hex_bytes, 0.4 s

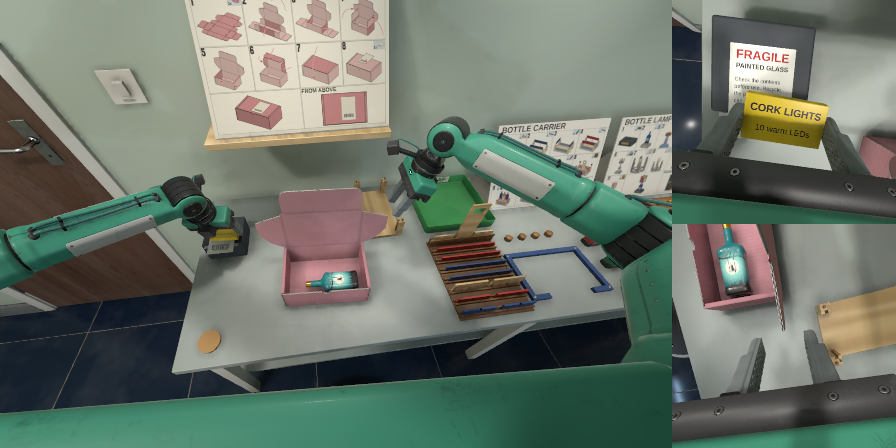R 155 485 468, -36 93 -3, -8 0 100, 41. L -325 593 463, 2 96 29, 100 -4 5, 77. Base. Head -4 50. Camera 1441, 0 77 64, 100 0 0

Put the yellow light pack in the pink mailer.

800800800800800800A1B4C7B7177782F7B582C638800800800800800
